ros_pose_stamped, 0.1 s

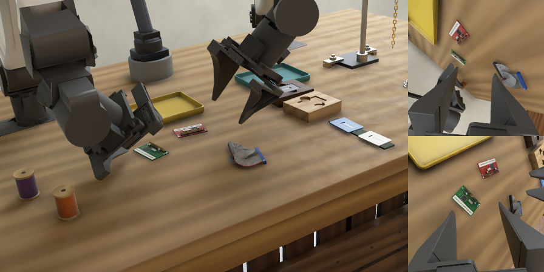R 352 -204 908, -8 66 -75, 35 72 59, 73. L 397 -58 922, -24 -63 -74, 85 23 -48, 59. Camera 1060 -512 1265, -77 46 -44, 55 83 -8
right_pose: {position: {x: 0.3522, y: -0.2036, z: 0.9085}, orientation: {x: -0.156, y: -0.922, z: -0.339, w: 0.099}}
right_gripper: {position: 0.0734}
left_pose: {position: {x: 0.3974, y: -0.0579, z: 0.9219}, orientation: {x: 0.509, y: 0.781, z: -0.355, w: 0.077}}
left_gripper: {position: 0.0586}

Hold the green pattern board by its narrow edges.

right_pose: {position: {x: 0.3518, y: -0.2042, z: 0.9047}, orientation: {x: -0.271, y: -0.899, z: -0.315, w: 0.139}}
right_gripper: {position: 0.0733}
left_pose: {position: {x: 0.4081, y: -0.0639, z: 0.9143}, orientation: {x: 0.596, y: 0.714, z: -0.349, w: 0.115}}
left_gripper: {position: 0.0585}
